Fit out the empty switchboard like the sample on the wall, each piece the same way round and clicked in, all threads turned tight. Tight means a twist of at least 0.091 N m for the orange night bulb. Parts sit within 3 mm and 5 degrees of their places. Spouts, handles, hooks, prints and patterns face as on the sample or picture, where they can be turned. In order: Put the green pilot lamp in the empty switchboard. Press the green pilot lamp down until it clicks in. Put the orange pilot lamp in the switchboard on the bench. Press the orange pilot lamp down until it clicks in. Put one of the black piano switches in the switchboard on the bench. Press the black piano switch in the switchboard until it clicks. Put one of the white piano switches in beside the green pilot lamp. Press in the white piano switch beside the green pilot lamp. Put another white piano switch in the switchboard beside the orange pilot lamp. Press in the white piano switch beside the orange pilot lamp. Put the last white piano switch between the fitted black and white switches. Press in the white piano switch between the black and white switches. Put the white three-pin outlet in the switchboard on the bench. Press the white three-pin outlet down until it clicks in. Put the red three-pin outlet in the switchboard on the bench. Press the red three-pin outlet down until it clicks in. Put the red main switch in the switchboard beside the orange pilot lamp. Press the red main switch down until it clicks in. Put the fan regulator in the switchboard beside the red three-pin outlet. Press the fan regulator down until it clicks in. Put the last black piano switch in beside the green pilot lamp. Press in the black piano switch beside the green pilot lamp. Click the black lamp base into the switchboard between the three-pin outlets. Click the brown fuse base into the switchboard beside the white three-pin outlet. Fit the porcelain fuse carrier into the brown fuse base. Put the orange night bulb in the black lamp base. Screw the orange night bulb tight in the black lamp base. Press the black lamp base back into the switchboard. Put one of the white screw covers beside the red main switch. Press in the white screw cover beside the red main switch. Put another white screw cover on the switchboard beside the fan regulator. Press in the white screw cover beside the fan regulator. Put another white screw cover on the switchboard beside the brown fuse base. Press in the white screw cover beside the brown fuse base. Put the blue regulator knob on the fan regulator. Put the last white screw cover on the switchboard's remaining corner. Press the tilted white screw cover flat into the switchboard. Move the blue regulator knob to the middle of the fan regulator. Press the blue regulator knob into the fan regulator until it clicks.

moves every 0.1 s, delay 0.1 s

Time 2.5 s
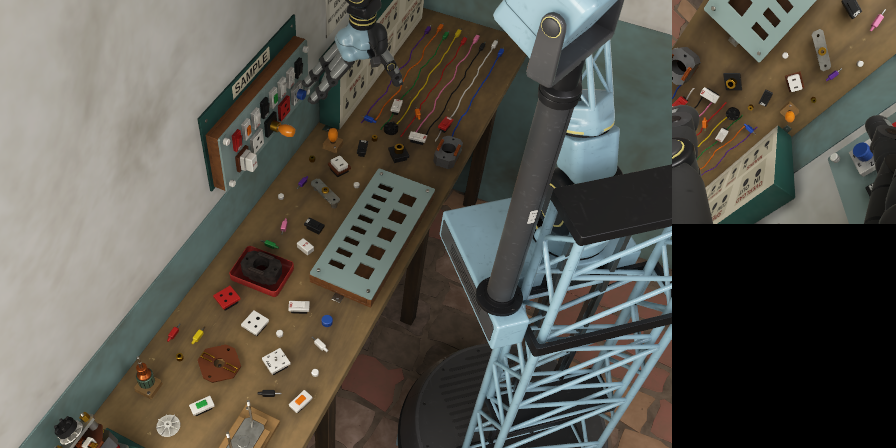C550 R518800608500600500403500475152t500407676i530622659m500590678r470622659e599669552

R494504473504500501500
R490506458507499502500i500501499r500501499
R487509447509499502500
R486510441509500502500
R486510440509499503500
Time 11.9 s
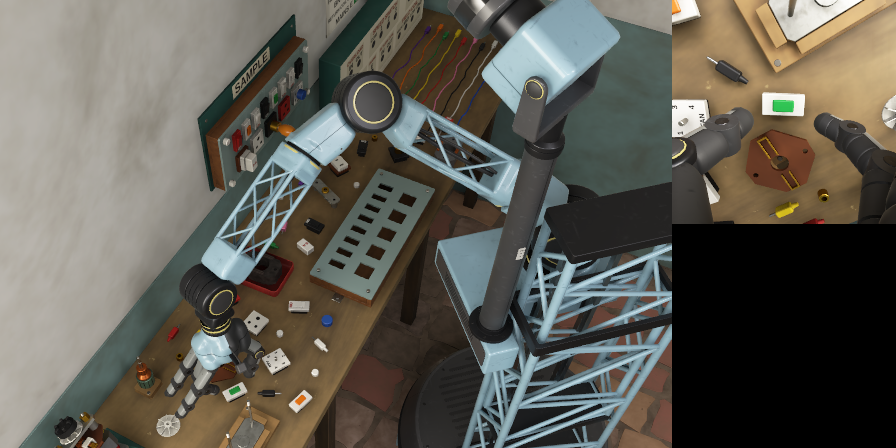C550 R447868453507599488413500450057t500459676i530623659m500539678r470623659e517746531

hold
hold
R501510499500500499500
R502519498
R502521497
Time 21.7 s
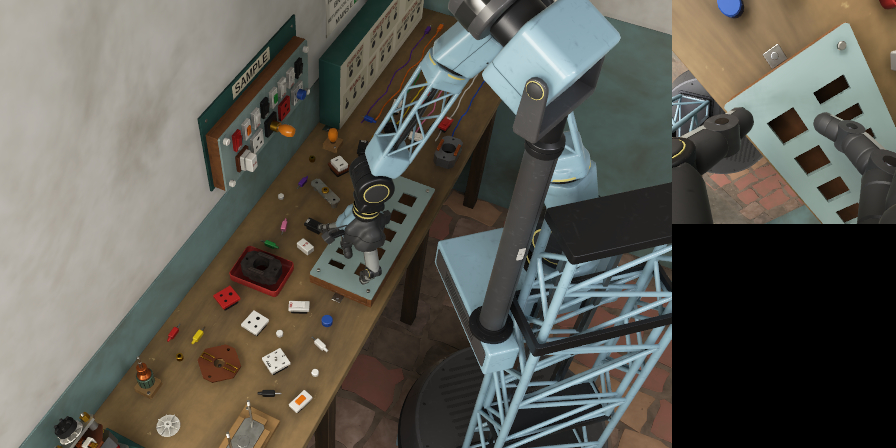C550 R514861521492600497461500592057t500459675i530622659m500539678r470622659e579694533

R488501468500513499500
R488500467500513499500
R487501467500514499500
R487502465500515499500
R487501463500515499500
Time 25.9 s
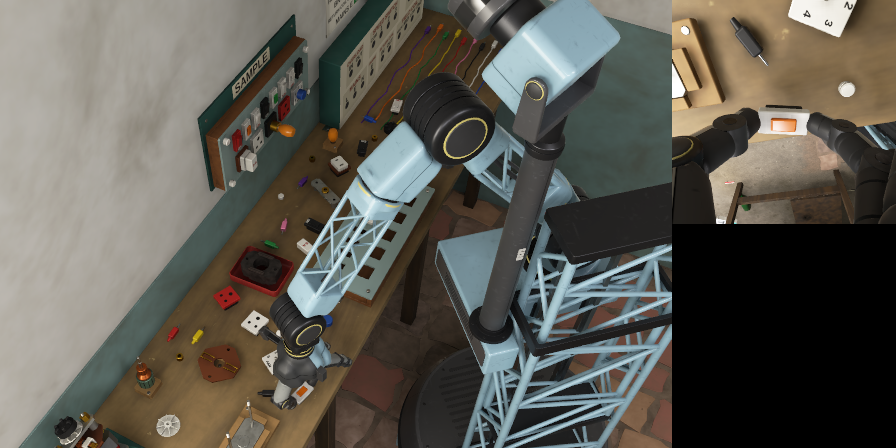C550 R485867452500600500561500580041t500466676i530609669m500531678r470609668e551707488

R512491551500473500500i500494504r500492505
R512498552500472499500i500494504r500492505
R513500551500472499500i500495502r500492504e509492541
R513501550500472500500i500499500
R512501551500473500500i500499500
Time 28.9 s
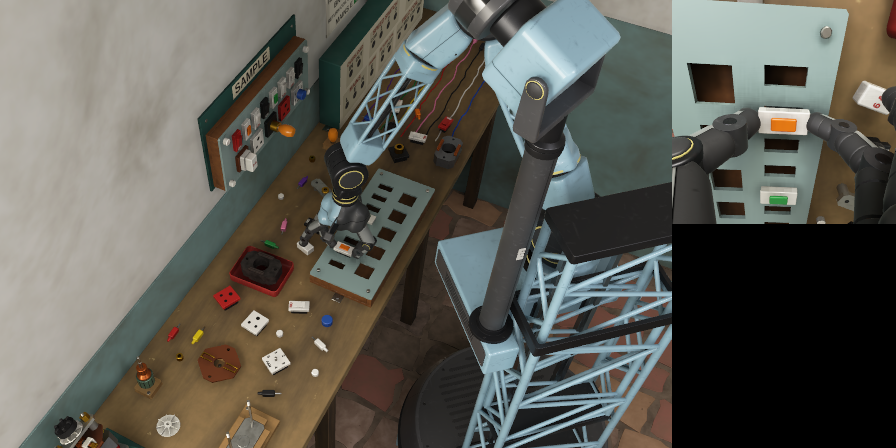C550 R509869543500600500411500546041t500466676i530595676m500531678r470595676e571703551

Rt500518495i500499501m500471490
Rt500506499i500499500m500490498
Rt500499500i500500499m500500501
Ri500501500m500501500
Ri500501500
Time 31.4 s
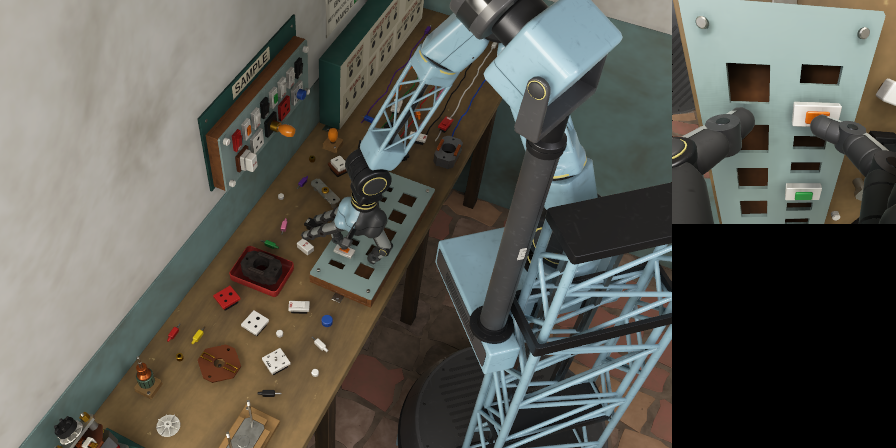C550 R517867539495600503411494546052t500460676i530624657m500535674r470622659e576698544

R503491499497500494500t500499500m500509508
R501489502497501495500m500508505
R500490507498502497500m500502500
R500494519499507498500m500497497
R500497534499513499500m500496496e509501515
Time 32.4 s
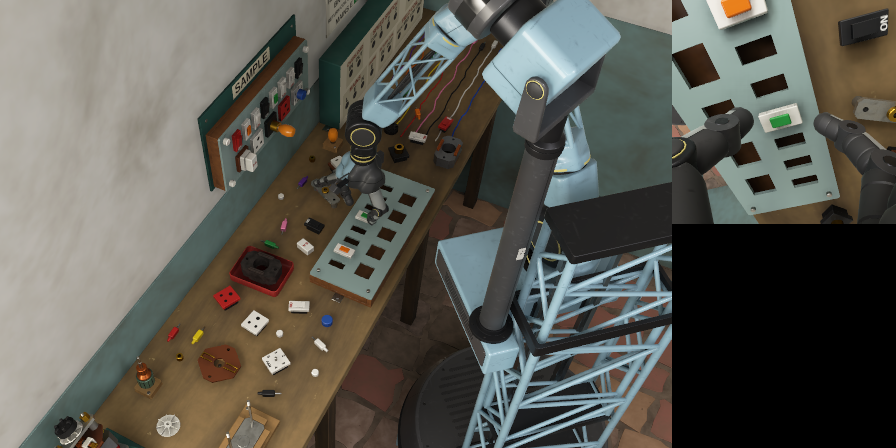C550 R520861574500600499441501581057t500459676i530624657m500539678r470622659e586700557

R503501567501524500500
R502501567501524500500
R502501566501524500500e502512523
R502501567501525500500
R502503566501524500500
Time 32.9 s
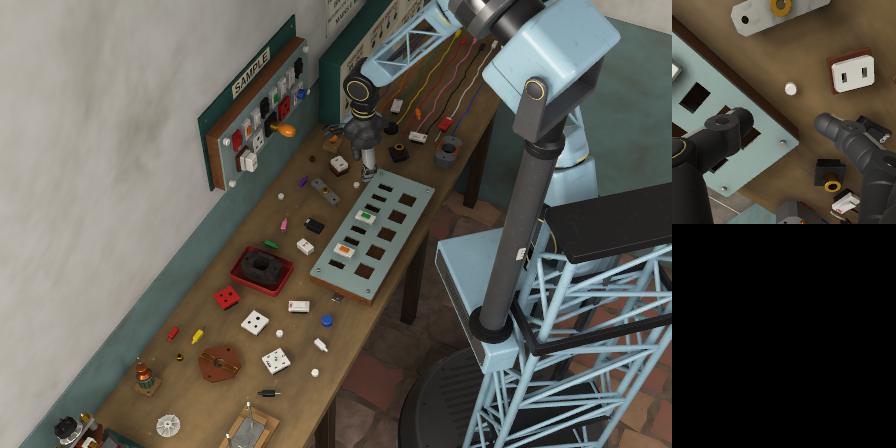C550 R522861611500600499484501599057t500459676i530624657m500539678r470622659e587707571

R501508561501522500500
R501514555501520500500
R501515540501515501500
R500513525501509501500
R500507511
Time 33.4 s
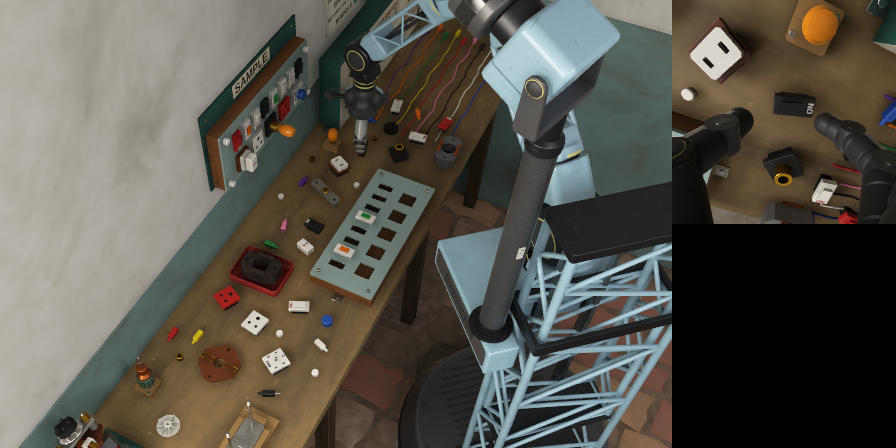C550 R523867637500600499516501599057t500459676i530624657m500539678r470622659e584717582

R500503503501501500500
R500501499
hold
hold
hold
R502511499501500500500
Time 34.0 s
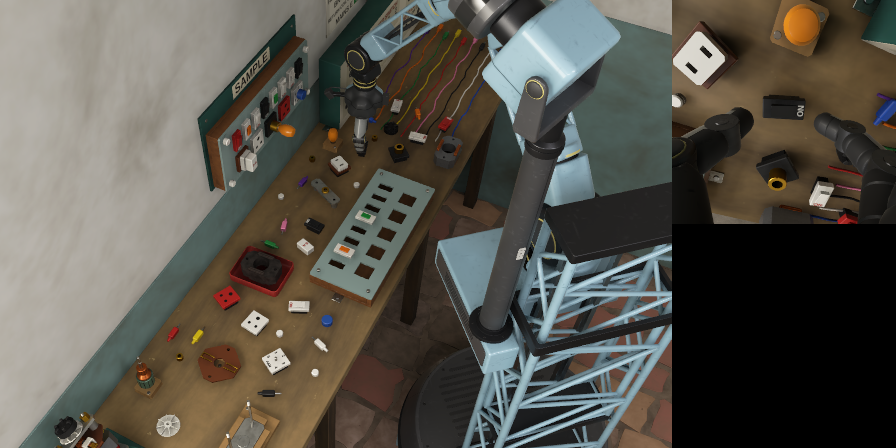C550 R523868637500600500517500598057t500459676i530624657m500539678r470622659e584717582

R503520500501501500500
R502522500
R501517500
R501510500
R500504500
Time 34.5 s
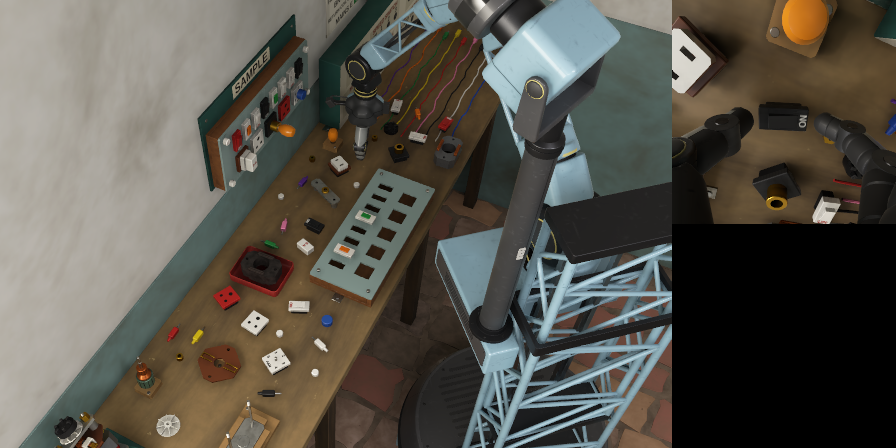C550 R524876637500600500518500598057t500459676i530624657m500539678r470622659e581721585

R500501500
hold
Rt500502500m500498500r500502498
Rt500505500m500495500
Rt500508500m500492500
Rt500511500m500490500r500503497
Rt500503499m500495499r500503497
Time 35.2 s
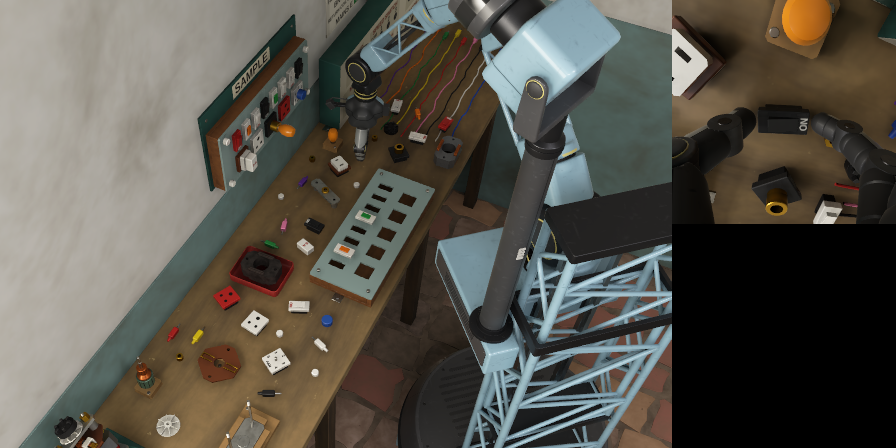C550 R524876637500600500518500598047t500464676i530624657m500534678r470621660e581721585

Rt500511497i500497502m500482495r500500499
Rt500519494i500494506m500469489r500497502
Rt500523492i500493506m500465486r500494505
R500499500t500525492i500492506m500464486r500495504
R500492499500501500500i500492506r500496503
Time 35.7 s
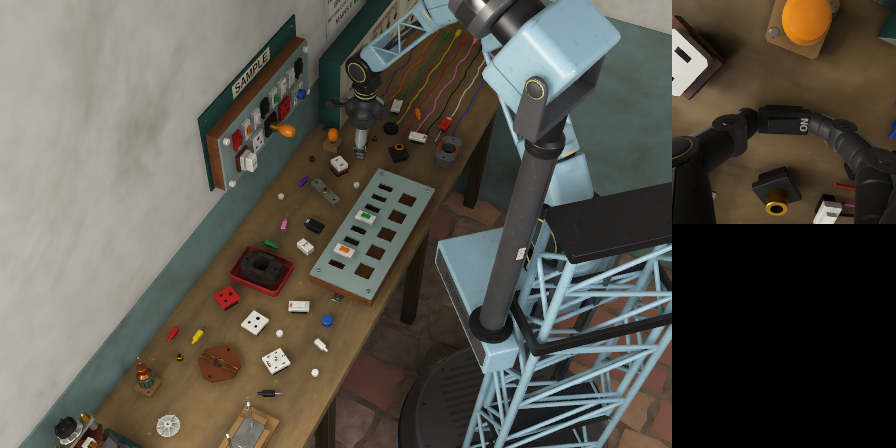C550 R524876637500600500518500598042t500466675i530618663m500531678r470613667e581721585

R501483497500503500500i500492506r500496502e509489492
R503474492500510500500i500492505r500496502
R506470486500518500500i500492505r500498501
R507478479500527500500i500493504r500493504
R508491475499533500500i500493504r500492504
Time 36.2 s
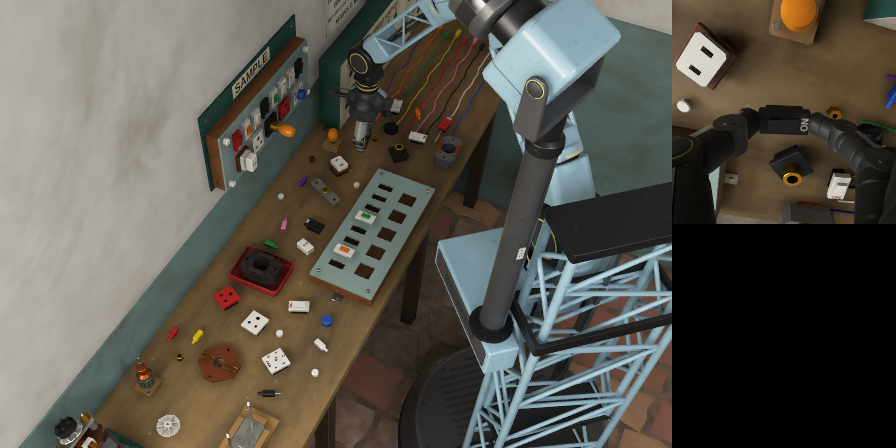C550 R525864633499600501538499593041t500467675i530606671m500531678r470608670e583711575

R509499474499535500500
R509500473499535499500i500495502r500495503
R510501472500536499500r500494503
R510502472500536500500i500497501r500495502
R509501473500536500500i500496502r500498501
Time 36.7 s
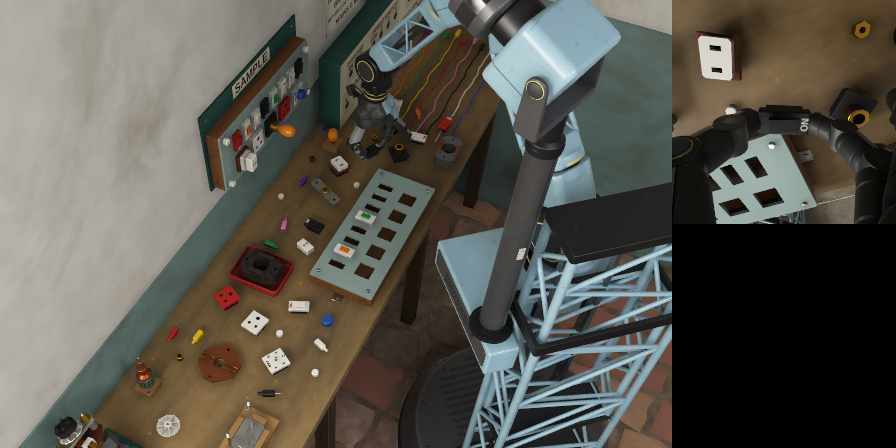C550 R530863618500600500588500548041t500467675i530598675m500531678r470597676e579705561

R510501473499536499500r500499500
R509501473499535499500e498490477
R510501473500535500500e499491478
R510503475500533500500e498492479
R508505477500530500500
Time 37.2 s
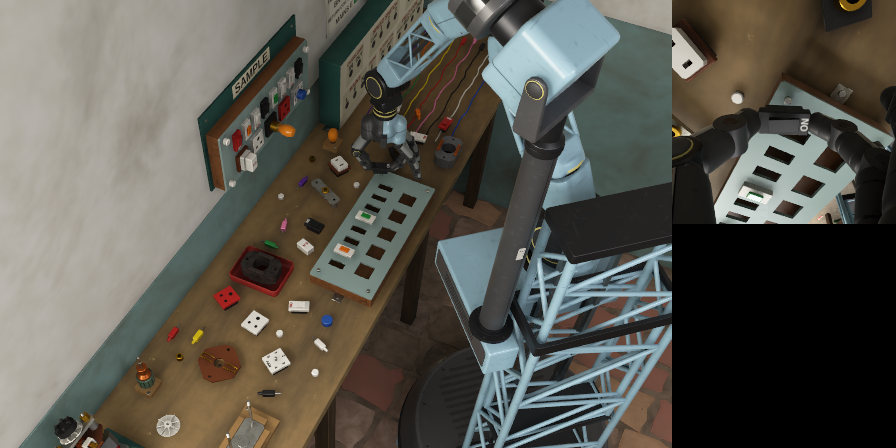C550 R535863603499600500598501482041t500467675i530594677m500531678r470595676e577700549

R505507483500522499500
R503506489499513499500
R501505496
R501503500500501500500
hold
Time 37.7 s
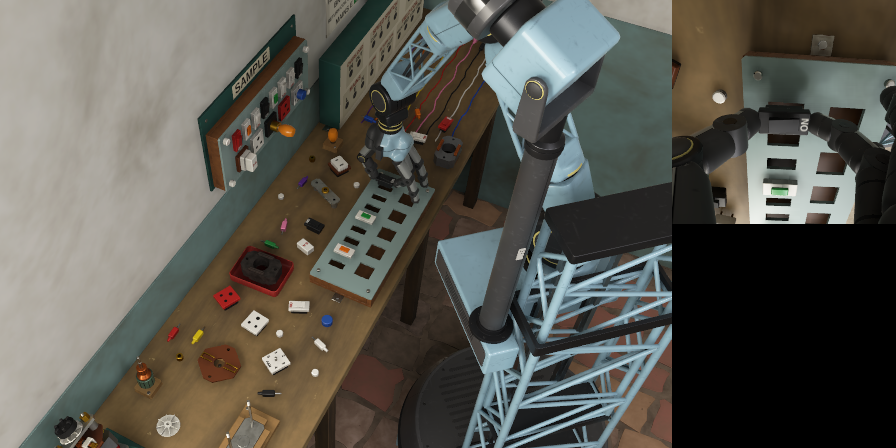C550 R537865597500600500589500454041t500467675i530594677m500531678r470595676e574700546

hold
R500503499
R501505498500501500500
R501508498
R500510499
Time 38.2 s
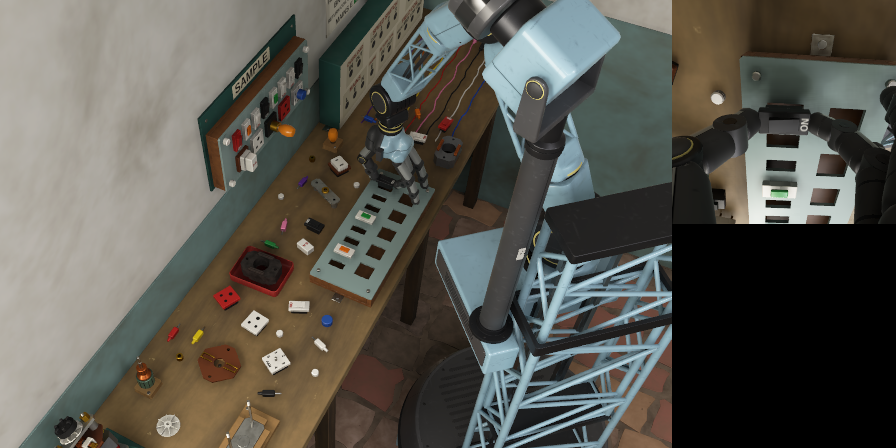C550 R537867596500600500589500453041t500467675i530594677m500531678r470595676e573700546

hold
R500503500
hold
hold
Rt500518495m500472491
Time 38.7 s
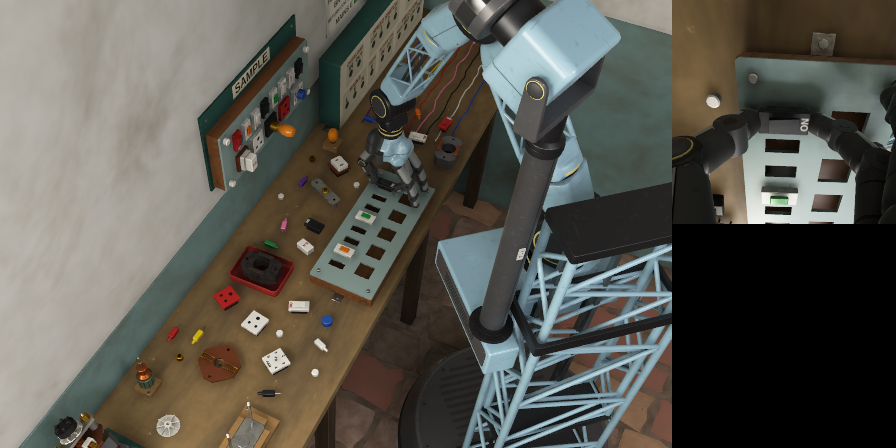C550 R537869596500600500589500453041t500467675i530594677m500531678r470595676e572701547

Rt500506499m500490498
Rt500499500m500500501
Rm500500499
Rm500500499
Rt500499499m500500499
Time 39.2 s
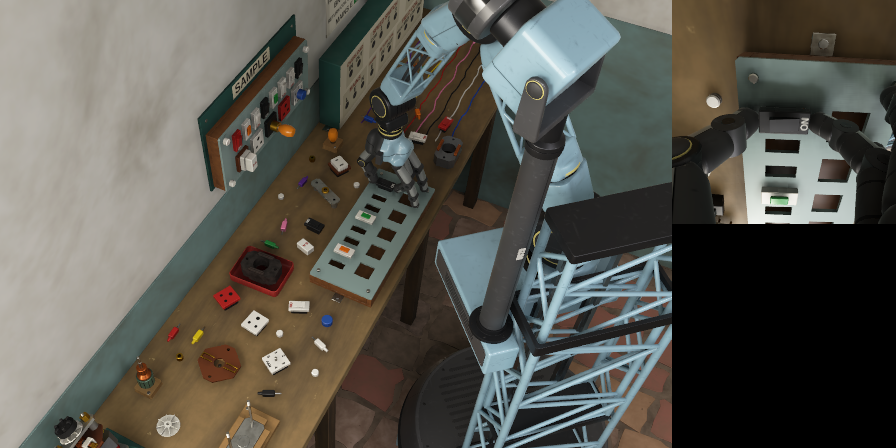C550 R537869596500600500589500453046t500465676i530594677m500534678r470595676e572701547

Rt500497500m500502500
Rt500496500m500503500
Rm500503500
Ri500511494r500511494
R500500500i500519490r500517491
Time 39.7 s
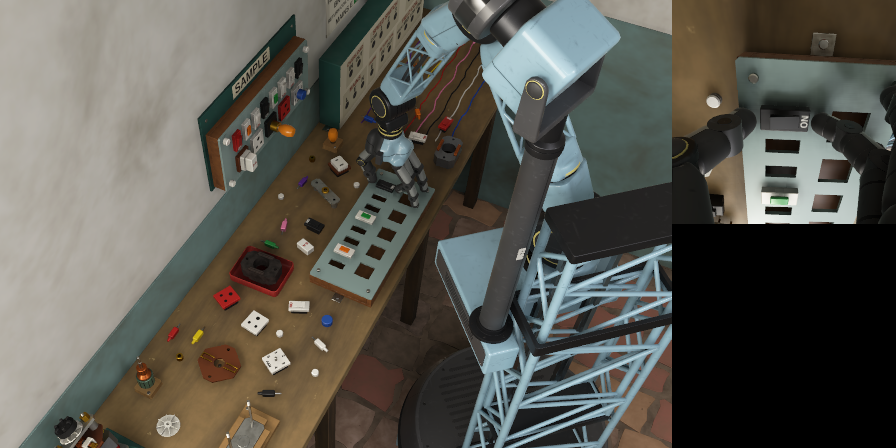C550 R537869596500600500589500453052t500461675i530596676m500537678r470597675e572701547

R499492500i500520488m500501500r500517490
R495485502i500516489r500515490
R483489508i500506495r500513490
R472498513i500506495r500510492
R478509510r500507495
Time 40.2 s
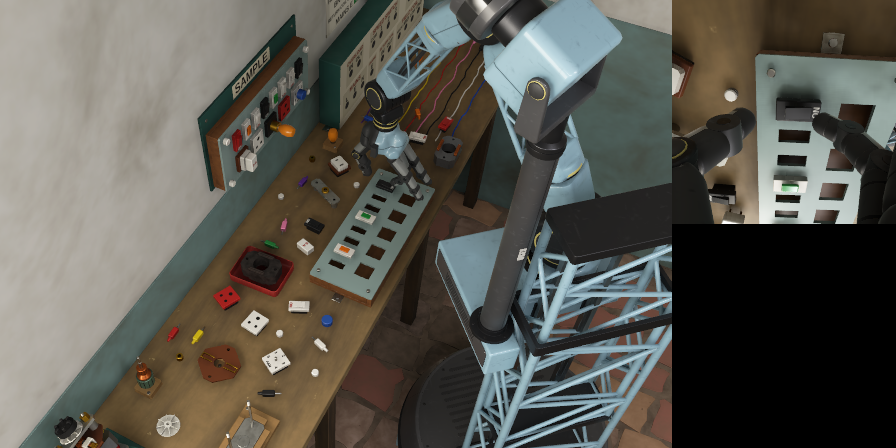C550 R530864599500600500589500454053t500461675i530615665m500538678r470621660e571701546

R493516503i500506495r500504497
R500519500i500505496
R500522500i500505496m500500502
R499521500i500505496
R499520500i500505496m500501507
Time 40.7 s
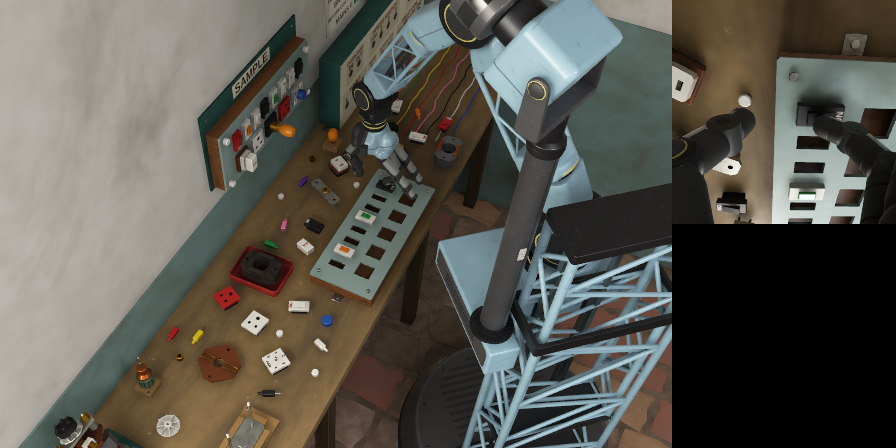C550 R529867600503600499588496453053t500461675i530620662m500537673r470624657e566704548

Ri500505495
Rm500502509
R499516500t500498501i500504496m500503509
R499504500i500503497m500504509
R500492500t500498500i500503497m500505508
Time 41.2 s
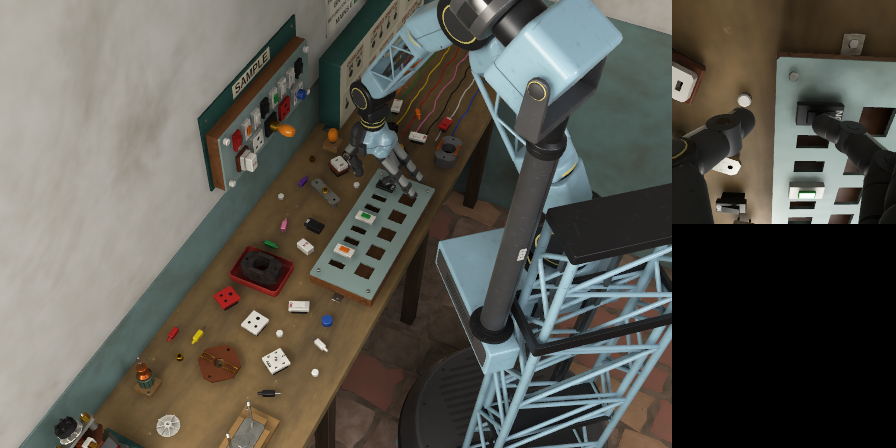C550 R528866600504600498588496453055t500460676i530620661m500537678r470625657e567704547

R501489500502499505500m500505505
R503489501501496504500i500503497m500501500
R504493505501490502500i500503497m500498496e515493504
R506497510500482501500i500503497m500497496
R510500514500473500500i500507494
